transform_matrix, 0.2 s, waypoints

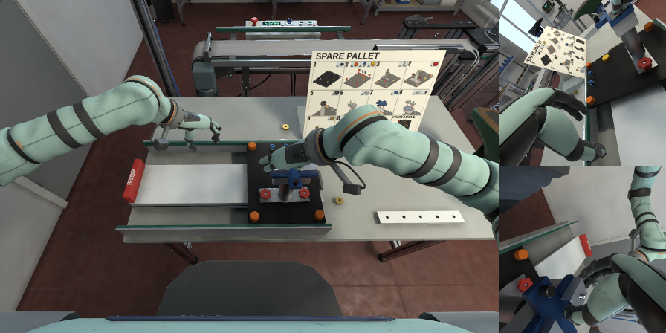R 361 -67 235, 41 3 -91, -7 100 0, 36, tips 12 16 104, 20 65 105, 6 64 105. L 462 121 191, 0 0 -100, -50 87 0, 46, tips 13 -10 105, 20 -68 106, 5 -69 105. Base. Head 0 54. Camera 93 0 655, 54 0 -84, 0 -100 0
right matrix: -0.910 -0.072 0.409 0.361 -0.065 0.997 0.031 -0.067 -0.410 0.002 -0.912 0.235; gripper: 0.036; thumb: 0.012 0.016 0.104; index: 0.020 0.065 0.105; middle: 0.006 0.064 0.105
left matrix: -0.866 -0.499 -0.004 0.462 -0.499 0.866 0.000 0.121 0.003 0.002 -1.000 0.191; gripper: 0.046; thumb: 0.013 -0.010 0.105; index: 0.020 -0.068 0.106; middle: 0.005 -0.069 0.105
base: 0.000 0.000 0.000
head: 0.001 0.948

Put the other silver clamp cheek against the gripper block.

right matrix: -0.910 -0.073 0.408 0.361 -0.066 0.997 0.031 -0.067 -0.409 0.002 -0.912 0.232; gripper: 0.020; thumb: 0.013 0.027 0.102; index: 0.019 0.062 0.105; middle: 0.006 0.055 0.103
left matrix: -0.866 -0.499 -0.003 0.461 -0.499 0.866 0.001 0.121 0.002 0.002 -1.000 0.191; index: 0.020 -0.069 0.106
